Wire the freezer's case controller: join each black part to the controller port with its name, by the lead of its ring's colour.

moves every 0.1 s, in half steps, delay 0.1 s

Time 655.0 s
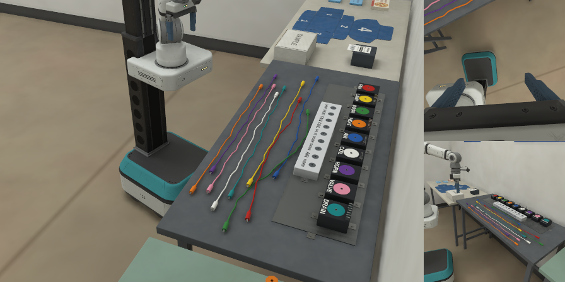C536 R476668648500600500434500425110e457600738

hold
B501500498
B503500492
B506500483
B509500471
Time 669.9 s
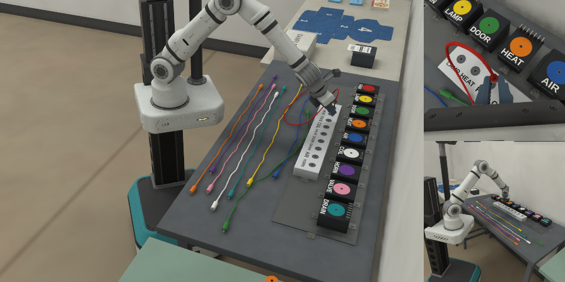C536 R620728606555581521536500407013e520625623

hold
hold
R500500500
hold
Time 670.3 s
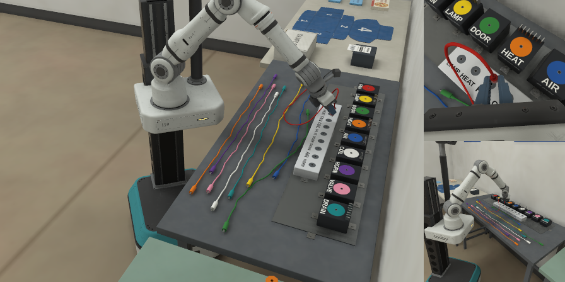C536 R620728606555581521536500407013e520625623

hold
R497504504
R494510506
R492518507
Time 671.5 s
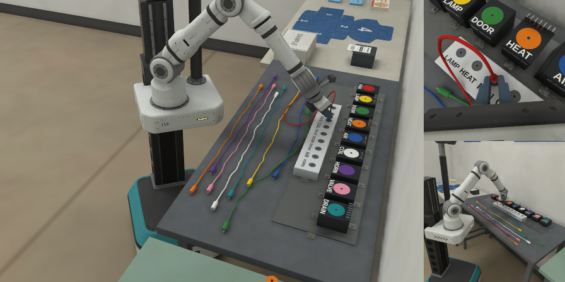C536 R618735608556580521536500407013e522626622

R500534500
hold
R500528500
hold
hold
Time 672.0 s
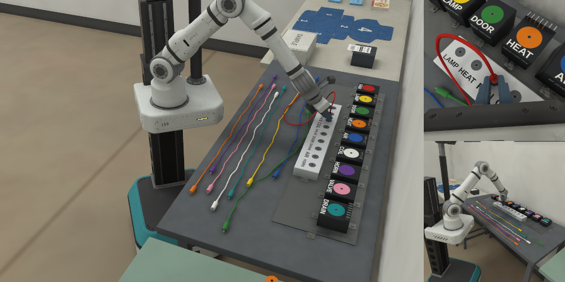C536 R618736608557579522536500407013e523627622

R500520500
R500514500
R500506500
R500500500
R500498500
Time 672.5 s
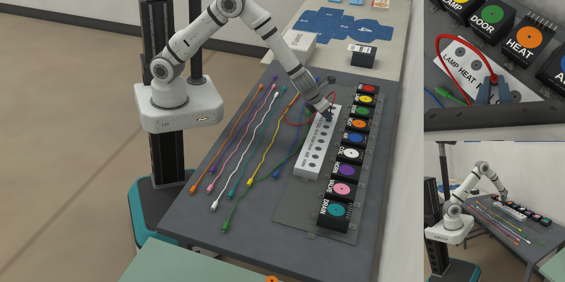C536 R618736608556580522536500407013e523627622

hold
hold
R500498500500500500517
hold
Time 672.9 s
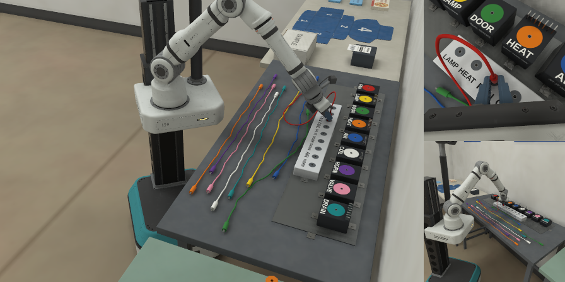C536 R618736609555581521536500407013e523627622

hold
hold
hold
hold
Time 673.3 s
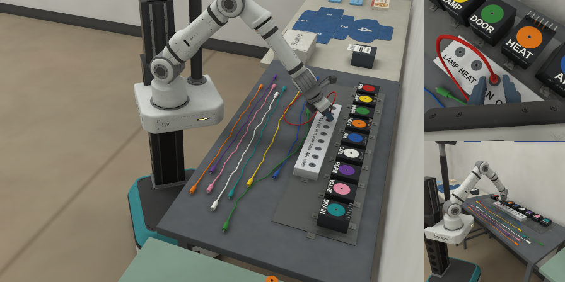C536 R618736608555581521536500407030e523627623

R497496499
R492490498
R483476493
R475460491
R466438487
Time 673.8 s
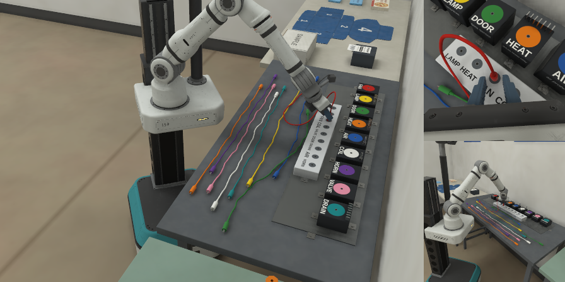C536 R617734608555581521536500407030e521625623

R455420484
R451410486499504503500
R456414494497510506500
R466428509497518511500
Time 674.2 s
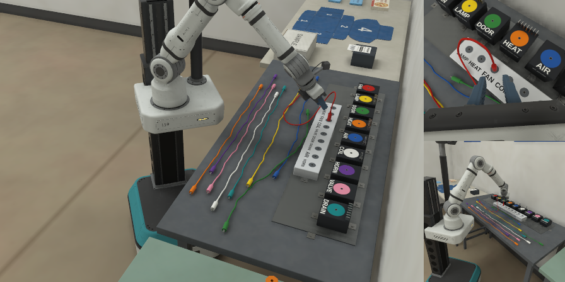C536 R608718605555581520534500406030e508616625

R478446521495526516500
R488466532496532523500
R498482542498538526500
R503492551500546530500
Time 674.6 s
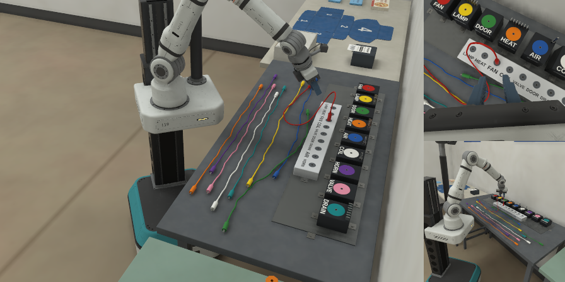C536 R602706609548587508517500402030e499609633

R507494558499552532500
R507494562503556535500
R506494565508558536500
R505496568513560536500
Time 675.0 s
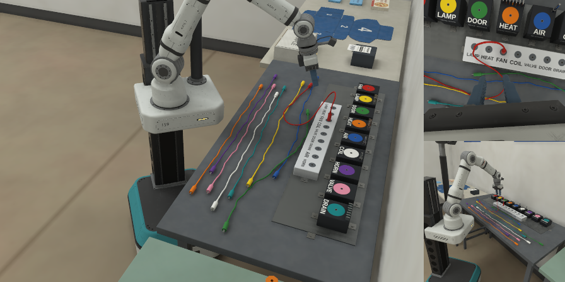C536 R603704621527596495481500402030e504611640

R507496571517562536500
R508496573521564534500
R508498573526564531500
R508498573529562528500
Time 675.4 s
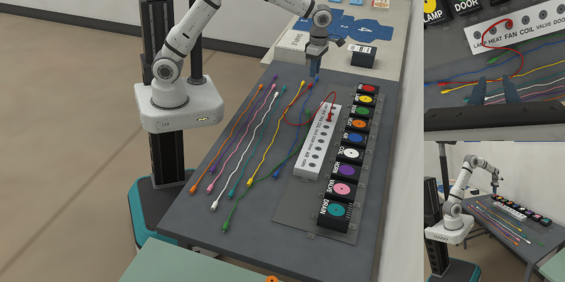C536 R604703636499600501439500421030e516618643

R510498572531562524500
R512502571534564520500
R511508569538564516500
R511518569541562512500
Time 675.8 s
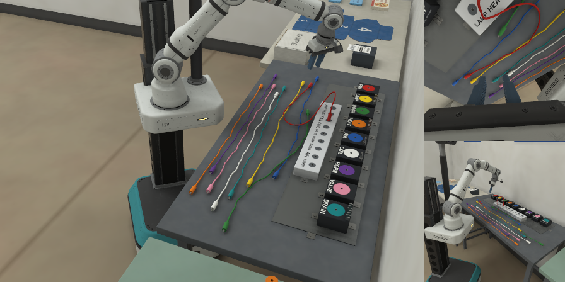C536 R606703651487596526410500457030e525624643

R511532569541562507500
R512546568540564503500
R512558568539564497500
R511564562539562492500
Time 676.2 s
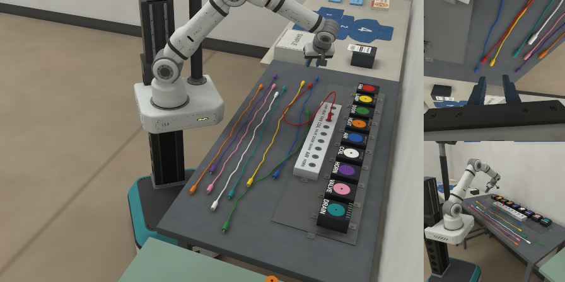C536 R609709667500582557400500501030e524624642

R508568557535558490500
R508572548528550489500
R504574537519540489500
R502572524513528491500
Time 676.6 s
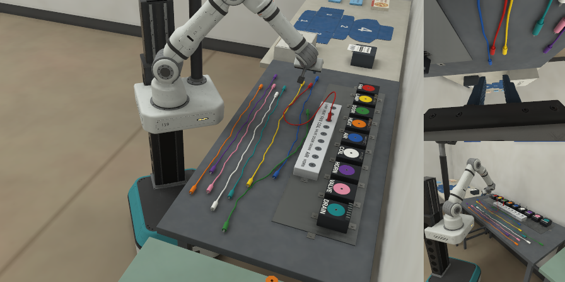C536 R611723680531564570409499541030e524624644

R500564512508518493500
R501552506504510498500
R499536503
R498522501
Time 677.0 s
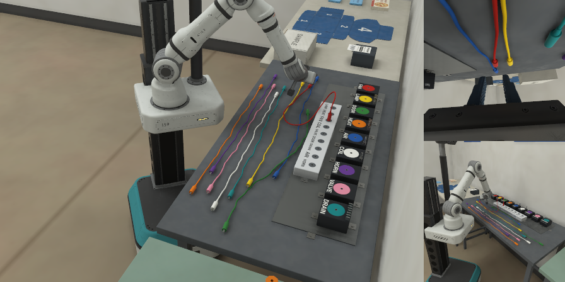C536 R612736683544558569416500554030e530629646

hold
hold
hold
R506502511500500500489
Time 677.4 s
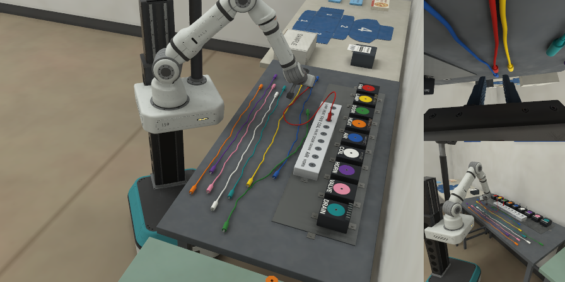C536 R612739684545558569416500555030e532630646

R512506526500498500500
R518510541500496500500
R522512545
R520516537
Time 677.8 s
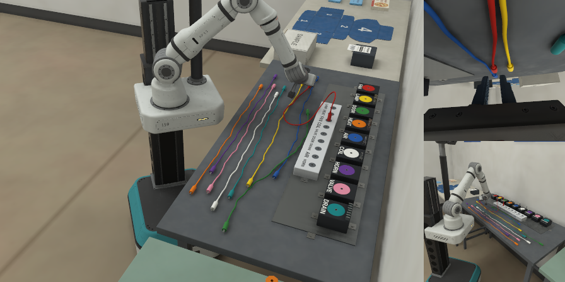C536 R614740689544558569415500553019e534632648

R512520526
R503518514
R497514511
R495512507499498498500
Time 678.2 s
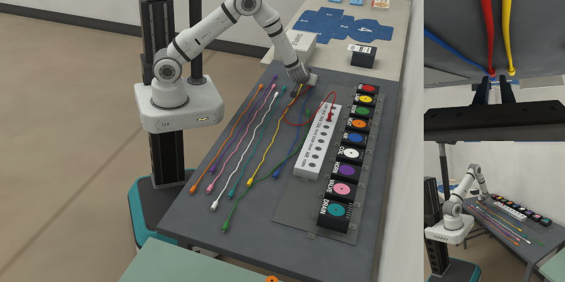C536 R617744694543558569415500553019e537636652

R494514506500498500500
R496510502
R497504499
R500502500
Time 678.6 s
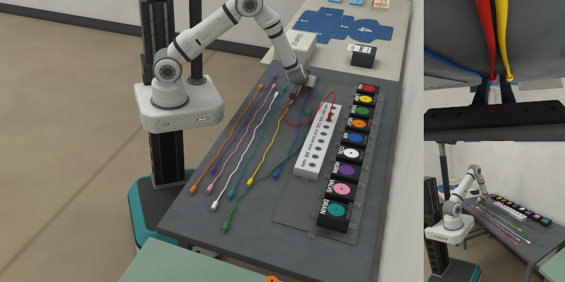C536 R616747696543557570415500552018e538637652

hold
hold
hold
R499500498500500500482
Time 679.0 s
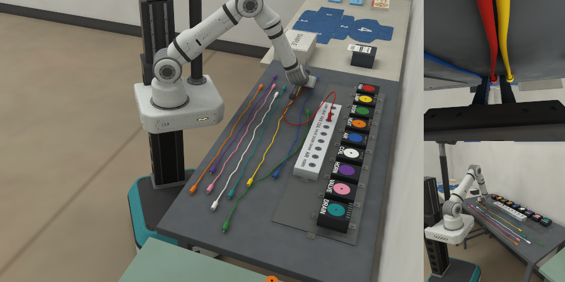C536 R616747696543557570415500553019e538638652

hold
hold
hold
hold
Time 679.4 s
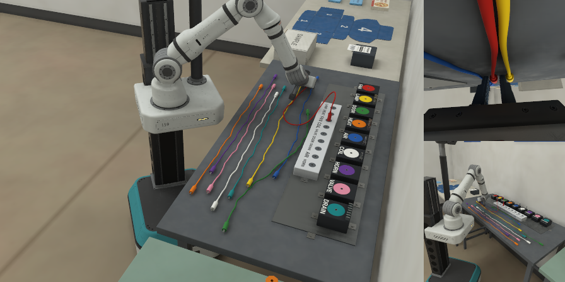C536 R616747695543557570415500553019e538638652

hold
hold
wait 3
R500490500
R500478500
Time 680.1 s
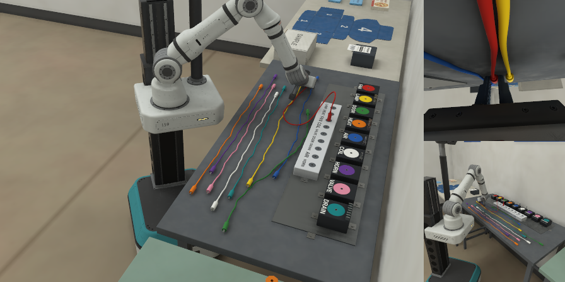C536 R616747695543557570415500553013e538638652

R501466497496496502500
R503456496493490504500
R506446490488482507500
R506438485481472508500
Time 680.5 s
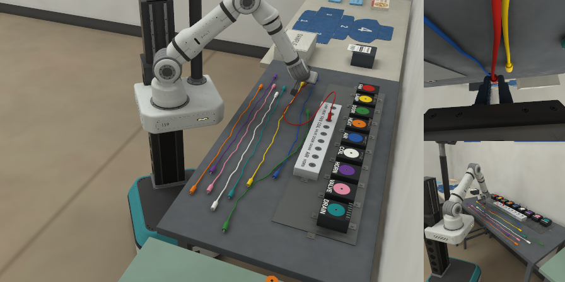C536 R616741695540560570413500550013e535634652

R509436479474462510500
R512440475466454512500
R515448469458450511500
R518456467454446507500
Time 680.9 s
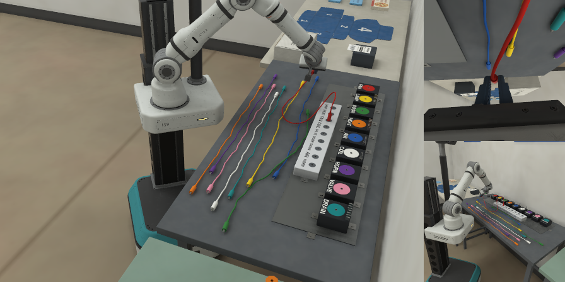C536 R618727691517574564403501525013e532631651

R526464465451442502500
R535474467451442497500
R543488470452442492500
R550496470454442486500
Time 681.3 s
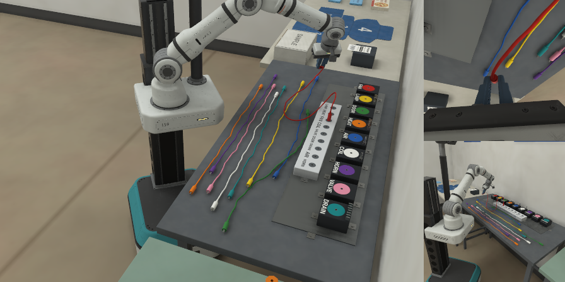C536 R624719684495593536401500484013e538638655

R554502470455442481500
R557502471457442476500
R563502473461440471500
R571500471464440467500
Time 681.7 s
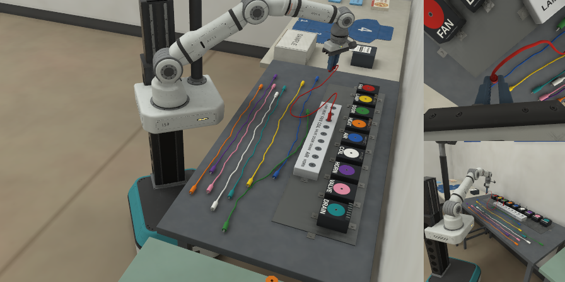C536 R635719677499600502417500445013e545648662

R580500472466442464500
R588496473471442459500
R593496474477442458500
R591500475482446459500
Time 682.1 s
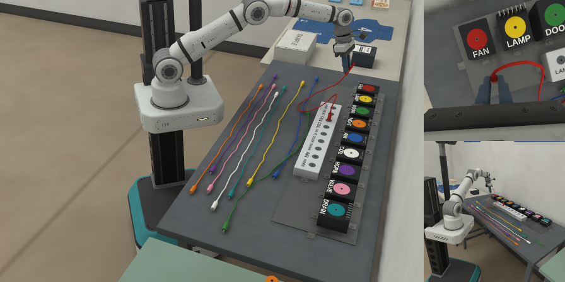C536 R652719671528595483448500415013e545650664

R581512481488456466500
R567522484492466473500
R549528489496478480500
R532530492500486487500
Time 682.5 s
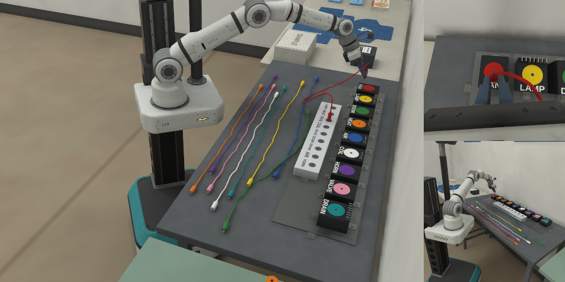C536 R669720667555583487478499402013e547652661

R516524496
R508518498
hold
hold
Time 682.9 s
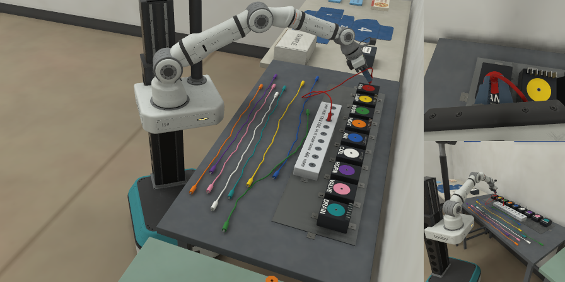C536 R674726666560579490484500401013e549656660

R498500501
hold
hold
hold
R500506500
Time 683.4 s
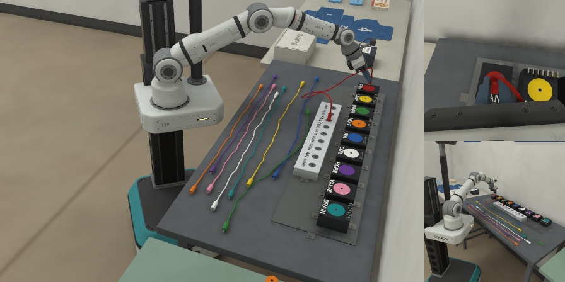C536 R674726666560579490484500401013e549656660

R498512501
R498518501
R498518501
R501520502
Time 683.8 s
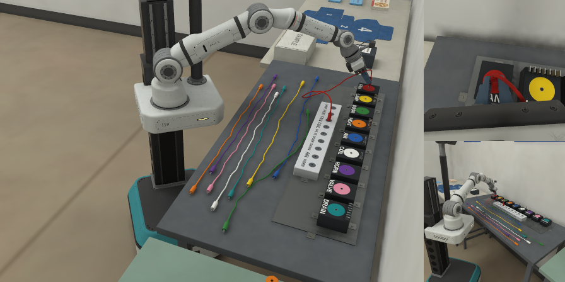C536 R673729666560580490484500401013e550657660

R501520502
R500522500
R499528498
R499530498
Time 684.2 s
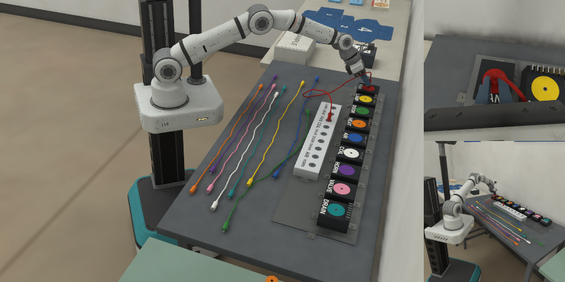C536 R673731666561579490484500401013e550658660

R500530500
R499528498
hold
hold
R499520498
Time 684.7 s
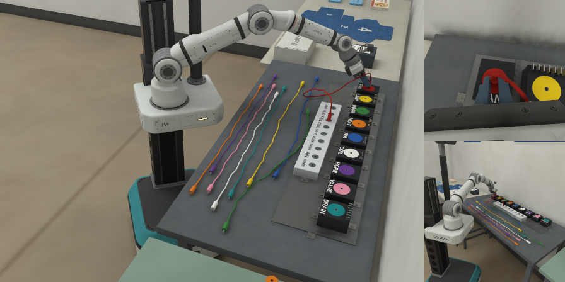C536 R674732666562578490484500401013e550658660

R499512498
R499504498
R499496498
hold
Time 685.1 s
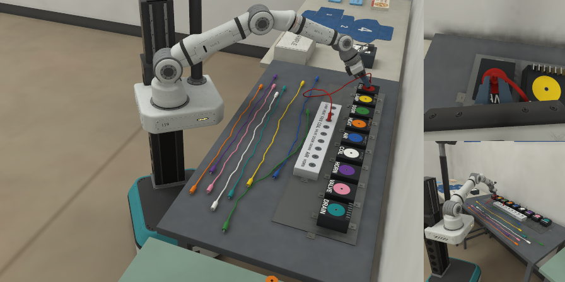C536 R674732666560579491484500401013e550658660

hold
R499496498500500500517
hold
hold
hold
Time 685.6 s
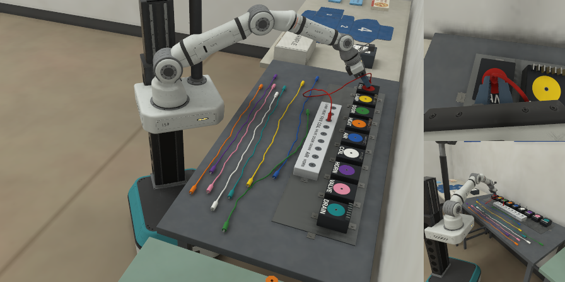C536 R674732666560580491484500401016e550658660

hold
hold
R498498501
R495492503
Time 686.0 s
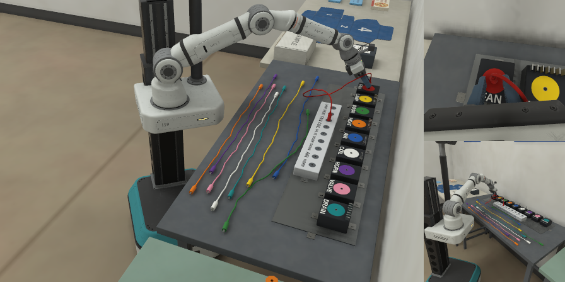C536 R674732666560579491484500401030e550658660

R489484501
R479468503
R469452506
R456430511
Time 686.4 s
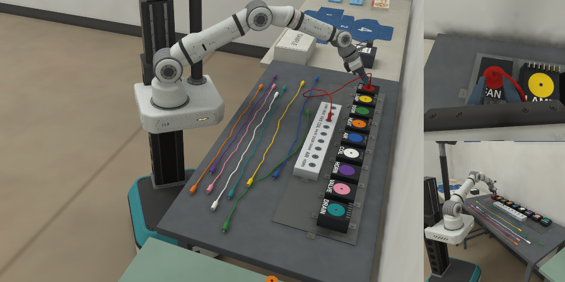C536 R670727667560579491484500401030e548654660

R441420514500500504500
R425420521500500509500
R411428526501500515500
R401446527504498523500
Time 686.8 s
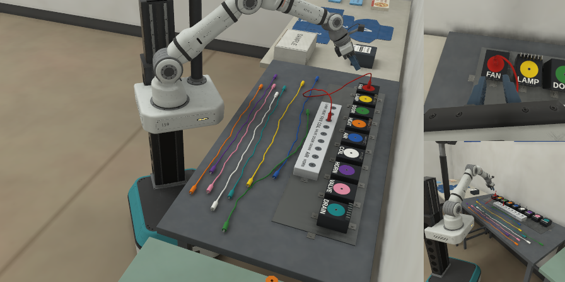C536 R656711670557582491484500401030e537638661

R395462521504496528500
R395480500503494530500
R399490473504490532500
R407496439504484532500
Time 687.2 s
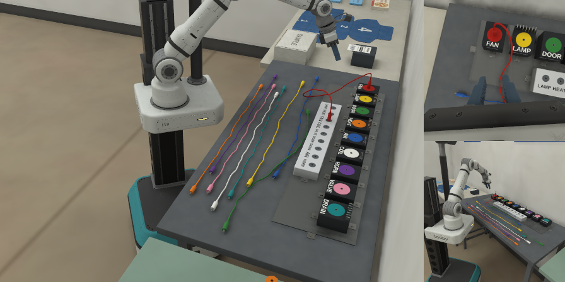C536 R634703672541591494488499401030e525625661

R417498411502480529500
R424498394501478527500
R426498385501476527500
R428500380498474526500
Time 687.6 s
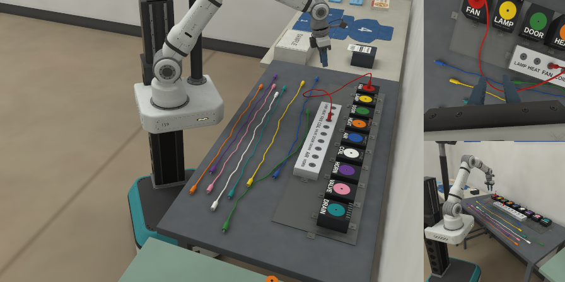C536 R617703653522598500503500400030e517618652

R427500378497474524500
R427500378496476525500
R426500376494476526500
R426502376494474526500
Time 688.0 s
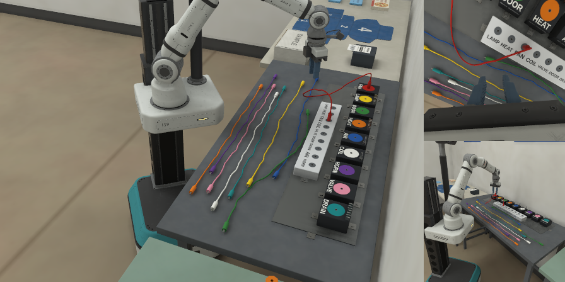C536 R601702628504600501521500402030e512615642

R426500376493474524500
R426500376491474525500
R427500376488474525500
R427500376488474525500
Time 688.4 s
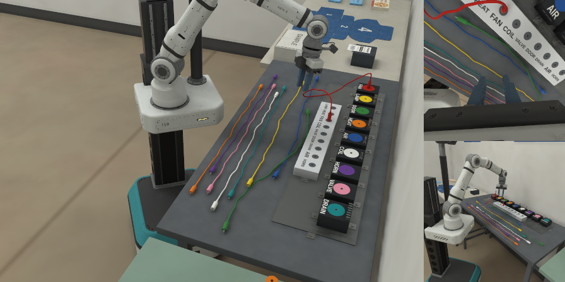C536 R585702602487599495539500408030e510615634

R425498375487474523500
R425498375486474524500
R427500374485474522500
R427502374484474520500
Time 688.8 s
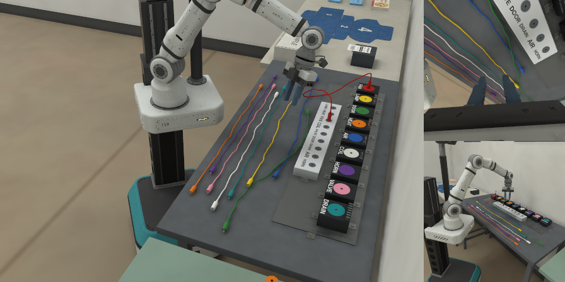C536 R570702576473595482556500417030e508615626

R427502374484474520500
R426508376482474521500
R428516377481476519500
R429524379480476518500
